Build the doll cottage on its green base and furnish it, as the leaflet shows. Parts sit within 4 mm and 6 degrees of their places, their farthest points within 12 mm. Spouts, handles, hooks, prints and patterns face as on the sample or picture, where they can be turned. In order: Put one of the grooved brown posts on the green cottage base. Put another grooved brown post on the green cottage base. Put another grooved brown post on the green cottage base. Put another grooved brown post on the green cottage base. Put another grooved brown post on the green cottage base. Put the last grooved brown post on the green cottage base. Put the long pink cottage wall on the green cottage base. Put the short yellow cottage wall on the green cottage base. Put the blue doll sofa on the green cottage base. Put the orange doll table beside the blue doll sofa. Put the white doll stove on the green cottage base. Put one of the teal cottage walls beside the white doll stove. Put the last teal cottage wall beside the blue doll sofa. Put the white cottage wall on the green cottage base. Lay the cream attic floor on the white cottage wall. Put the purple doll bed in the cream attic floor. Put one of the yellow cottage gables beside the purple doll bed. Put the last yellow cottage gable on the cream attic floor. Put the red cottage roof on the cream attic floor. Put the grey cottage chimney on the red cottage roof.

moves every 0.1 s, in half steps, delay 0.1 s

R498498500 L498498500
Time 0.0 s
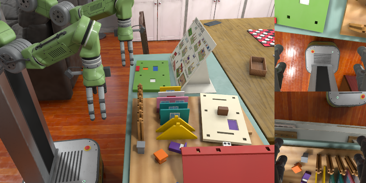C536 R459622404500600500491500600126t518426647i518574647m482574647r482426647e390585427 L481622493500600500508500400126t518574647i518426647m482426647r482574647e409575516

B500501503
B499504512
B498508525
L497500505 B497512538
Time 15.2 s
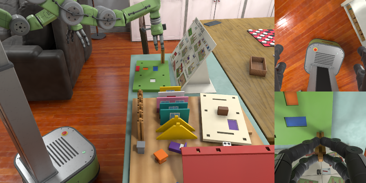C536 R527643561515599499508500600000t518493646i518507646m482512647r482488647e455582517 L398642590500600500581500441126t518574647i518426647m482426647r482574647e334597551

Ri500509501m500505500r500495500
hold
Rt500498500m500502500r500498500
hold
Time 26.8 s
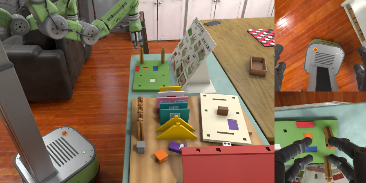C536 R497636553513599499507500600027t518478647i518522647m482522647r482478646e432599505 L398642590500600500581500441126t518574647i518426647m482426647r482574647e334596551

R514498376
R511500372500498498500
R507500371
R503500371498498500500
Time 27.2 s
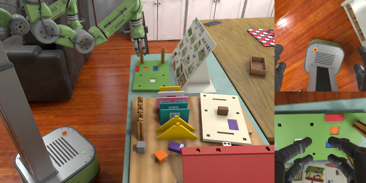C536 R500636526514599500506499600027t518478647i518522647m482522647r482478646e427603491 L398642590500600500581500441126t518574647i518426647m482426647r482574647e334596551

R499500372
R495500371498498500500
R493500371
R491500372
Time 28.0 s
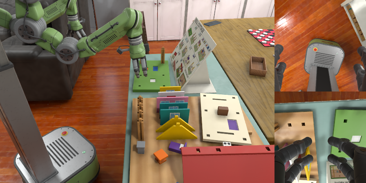C536 R497636470514599501504499600027t518478647i518522647m482522647r482478646e417604474 L398642590500600500581500441126t518574647i518426647m482426647r482574647e334596551

R472500379
R475500397
R479502416
R484508444
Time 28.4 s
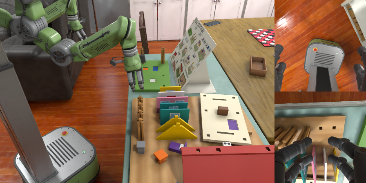C536 R492636446514599501503499600027t518478647i518522647m482522647r482478646e416603469 L398642590500600500581500441126t518574647i518426647m482426647r482574647e334596551

R490520469
R496526487
R497520496498500500500
R498510500
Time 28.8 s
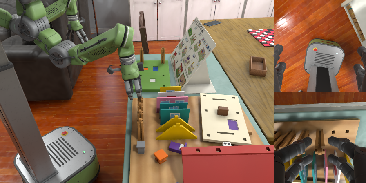C536 R490641439514599500503500600027t518478647i518522647m482522647r482478646e415605469 L398642590500600500581500441126t518574647i518426647m482426647r482574647e334596551

R498504500
hold
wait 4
R496498501
hold
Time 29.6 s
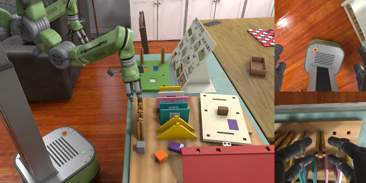C536 R490642440514599500503500600027t518478647i518522647m482522647r482478646e415606469 L398642590500600500581500441126t518574647i518426647m482426647r482574647e334596551

hold
hold
R496504501t500506500i500495500m500495500r500505500e502514500
R496510501e500516500
R496508501t500506500i500495500m500495500e500510500
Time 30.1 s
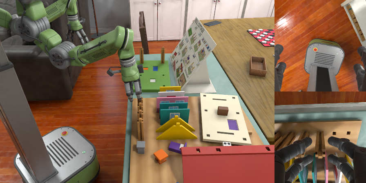C536 R490643440514599499503500600022t518481647i518520647m482520647r482480646e415608469 L398642590500600500581500441126t518574647i518426647m482426647r482574647e334597551

R498502500t500506500i500495500m500495500r500505500e500502500
Rt500506500i500495500m500495500r500505500e500500500
Rt500506500i500495500m500495500r500505500
Rt500506500i500495500m500495500r500505500
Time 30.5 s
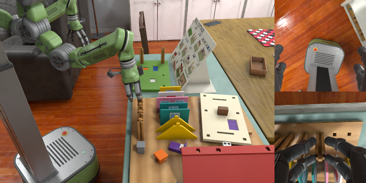C536 R490644440514599500503500600009t518489647i518514647m482514647r482486647e415608469 L398642590500600500581500441126t518574647i518426647m482426647r482574647e334597551

Rt500506500i500495500m500495500r500505500
Ri500495500m500499500r500501500
Ri500495500m500500499r500500499
Rt500502499i500499499m500497499r500503499
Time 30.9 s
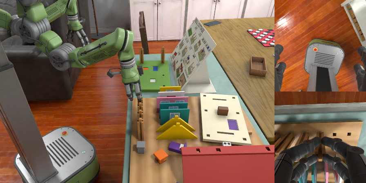C536 R490644440514599500503500600000t518495647i518509647m482512647r482487647e415608469 L398642590500600500581500441126t518574647i518426647m482426647r482574647e334597551

Rt500506497i500494497m500491497r500509497
Rt500505498i500495498m500492498r500508498
R498492500i500495498
R498482500
R498468500
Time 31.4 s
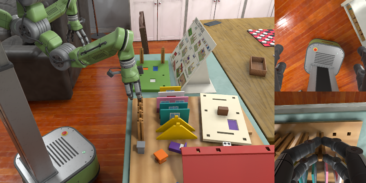C536 R490642440514599500503500600000t518496647i518508647m482512648r482488647e415607469 L398642590500600500581500441126t518574647i518426647m482426647r482574647e334597551

R499460504
R504470520500502500500
R513484536t500503498i500496498
R525494562
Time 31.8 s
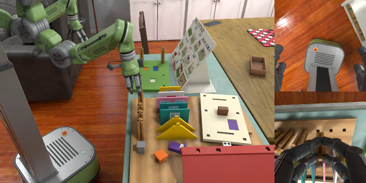C536 R491636444514599499504500600000t518496647i518508647m482512648r482487648e417605469 L398642590500600500581500441126t518574647i518426647m482426647r482574647e334597551

R534496587
R542498606500502500500
R545498616t500502499
R546498620502502498500
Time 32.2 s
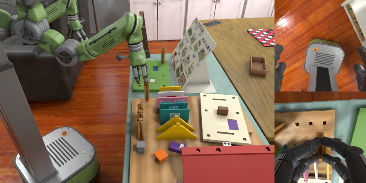C536 R500636466513599498505501600000t518496646i518508646m482512648r482487648e422605474 L398642590500600500581500441126t518574647i518426647m482426647r482574647e334597551

R546498620502502498500
R546498620502502500500
R546498620
R546498620502502498500
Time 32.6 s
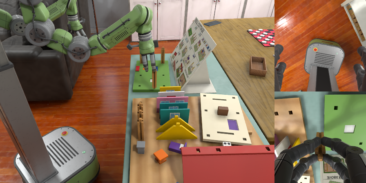C536 R511636492513599498506501600000t518495646i518508646m482512648r482487648e433604482 L398642590500600500581500441126t518574647i518426647m482426647r482574647e334597551

R546496618502502498500
R544496610
R538496599
R528500576502502498500
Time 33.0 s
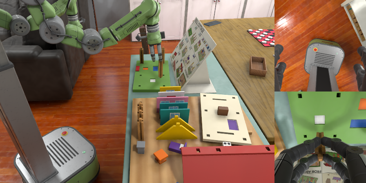C536 R521636516513599498507501600000t518495646i518508646m482512648r482487648e444599493 L399642590500600500581500441126t518574647i518426647m482426647r482574647e334597551

R519504551
R511508525
R503510508
hold
